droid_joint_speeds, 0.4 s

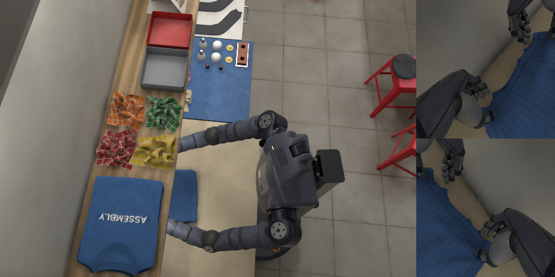R joints 45 10 -29 60 27 -60 0, 707 -133 46, 2 0 -100, 95 32 2, 32, tips 15 23 124, 21 70 125, 4 70 125, -13 70 121, -28 72 109. L joints 52 3 -38 48 31 -54 -1, 719 49 45, 2 -1 -100, -90 43 -2, 31, tips 15 -24 124, 21 -70 125, 4 -70 126, -13 -70 121, -27 -72 109. Torso joints 691. Base. Camera 385 411 1784, -3 -39 -92, -100 3 1

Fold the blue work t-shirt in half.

[-0.05, 0.01, 0.04, -0.01, 0.02, 0.26, -0.06, 0.67, 0.000, 0.000, 0.000, 0.000, 0.000, 0.000, 0.000, 0.000, 0.000, 0.000, 0.000, 0.000, 0.000, 0.000, 0.000, -0.05, 0.02, 0.03, 0.00, 0.00, 0.26, -0.05, 0.67, 0.000, 0.000, 0.000, 0.000, 0.000, 0.000, 0.000, 0.000, 0.000, 0.000, 0.000, 0.000, 0.000, 0.000, 0.000, 0.000, 0.000, 0.000, 0.000]
